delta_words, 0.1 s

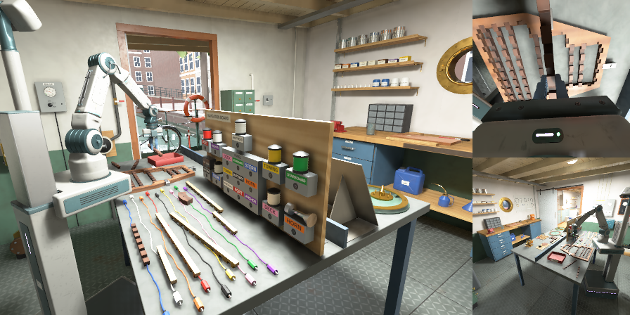R -510 310 1455, 0 100 0, 86 0 51, 15. Base. Camera 1348, -1 25 97, 100 2 0

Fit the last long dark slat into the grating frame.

R left 33 down 30 near 48 tipaway 0 close 15 B500500500
